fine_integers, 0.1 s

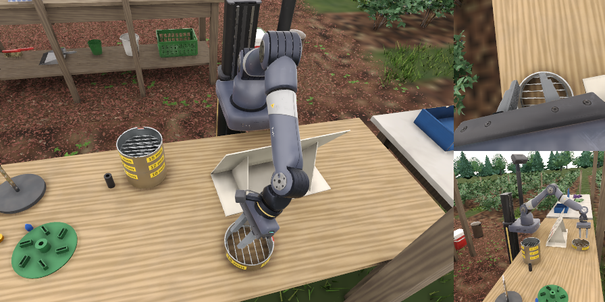R 658 -202 132, 7 -50 -86, -99 -14 0, 40. Base. Camera 994 -352 835, -67 20 -72, 23 97 5
65841,-20152,13187,20708,-17954,5536,3958,0,0,0

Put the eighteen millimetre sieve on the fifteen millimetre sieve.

68273,-15955,11759,21196,-17619,5680,3958,2,17,2
